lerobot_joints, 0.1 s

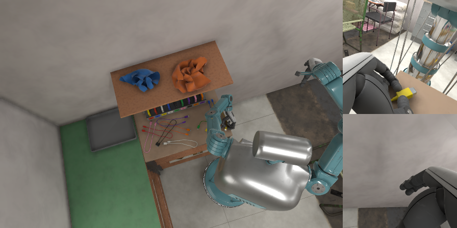R joints 136 7 -80 62 -90 102 -124, 472 -23 654, 0 0 -100, 100 0 0, 96, tips 15 -12 123, 21 106 124, 4 106 125. L joints 43 19 -57 37 90 -104 -67, 288 211 4, -80 18 -56, 13 98 12, 4, tips 18 -34 106, 18 -60 108, 7 -45 63. Torso joints 409. Base. Camera -225 274 1653, 27 21 -94, 39 -92 -9
{"right_j1.pos": 135.9, "right_j2.pos": 6.5, "right_j3.pos": -80.1, "right_j4.pos": 61.8, "right_j5.pos": -90.0, "right_j6.pos": 102.0, "right_j7.pos": -124.3, "right_grip.pos": 100, "right_thumb_x.pos": 15.0, "right_thumb_y.pos": -12.0, "right_thumb_z.pos": 123.1, "right_index_x.pos": 21.2, "right_index_y.pos": 105.6, "right_index_z.pos": 124.3, "right_middle_x.pos": 4.0, "right_middle_y.pos": 106.3, "right_middle_z.pos": 125.3, "left_j1.pos": 42.6, "left_j2.pos": 18.9, "left_j3.pos": -56.8, "left_j4.pos": 36.9, "left_j5.pos": 89.7, "left_j6.pos": -104.1, "left_j7.pos": -66.5, "left_grip.pos": 4, "left_thumb_x.pos": 18.4, "left_thumb_y.pos": -33.6, "left_thumb_z.pos": 106.2, "left_index_x.pos": 18.1, "left_index_y.pos": -59.6, "left_index_z.pos": 108.2, "left_middle_x.pos": 6.5, "left_middle_y.pos": -44.8, "left_middle_z.pos": 62.7, "t1.pos": 408.9, "forward.pos": 0.0, "left.pos": 0.0, "turn_left.pos": 0.0}

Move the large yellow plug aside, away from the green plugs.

{"right_j1.pos": 135.8, "right_j2.pos": 6.3, "right_j3.pos": -80.1, "right_j4.pos": 61.4, "right_j5.pos": -90.1, "right_j6.pos": 101.9, "right_j7.pos": -124.5, "right_grip.pos": 100, "right_thumb_x.pos": 15.0, "right_thumb_y.pos": -12.0, "right_thumb_z.pos": 123.1, "right_index_x.pos": 21.2, "right_index_y.pos": 105.6, "right_index_z.pos": 124.3, "right_middle_x.pos": 4.0, "right_middle_y.pos": 106.3, "right_middle_z.pos": 125.3, "left_j1.pos": 43.7, "left_j2.pos": 16.5, "left_j3.pos": -57.7, "left_j4.pos": 31.3, "left_j5.pos": 88.5, "left_j6.pos": -103.6, "left_j7.pos": -70.2, "left_grip.pos": 0, "left_thumb_x.pos": 18.4, "left_thumb_y.pos": -39.6, "left_thumb_z.pos": 103.2, "left_index_x.pos": 19.1, "left_index_y.pos": -53.6, "left_index_z.pos": 105.2, "left_middle_x.pos": 6.6, "left_middle_y.pos": -44.6, "left_middle_z.pos": 63.2, "t1.pos": 408.8, "forward.pos": 0.1, "left.pos": 0.2, "turn_left.pos": 0.0}
